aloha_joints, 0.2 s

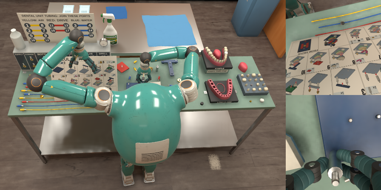R joints 92 46 -73 121 -94 88 -163, 354 -55 49, 0 0 -100, 22 98 0, 9, tips 0 -14 146, 12 12 146, -12 12 147. L joints 117 105 -66 125 -53 108 122, 290 328 306, -1 0 -100, 35 94 0, 126, tips 0 75 145, 12 -74 147, -12 -74 147. Torso joints 462. Base. Camera -715 210 1387, 57 -15 -81, -17 -98 6
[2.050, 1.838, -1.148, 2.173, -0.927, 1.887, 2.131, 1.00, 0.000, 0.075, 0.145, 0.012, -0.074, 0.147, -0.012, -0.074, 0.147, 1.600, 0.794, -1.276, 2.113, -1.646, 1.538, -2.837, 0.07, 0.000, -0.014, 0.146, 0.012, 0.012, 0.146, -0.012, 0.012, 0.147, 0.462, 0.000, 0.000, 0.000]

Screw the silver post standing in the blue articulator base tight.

[2.050, 1.838, -1.148, 2.174, -0.926, 1.887, 2.131, 1.00, 0.000, 0.075, 0.145, 0.012, -0.074, 0.147, -0.012, -0.074, 0.147, 1.594, 0.793, -1.270, 2.117, -1.649, 1.545, -2.645, 0.00, 0.000, 0.008, 0.133, 0.012, -0.004, 0.138, -0.012, -0.005, 0.139, 0.462, 0.000, 0.000, 0.000]
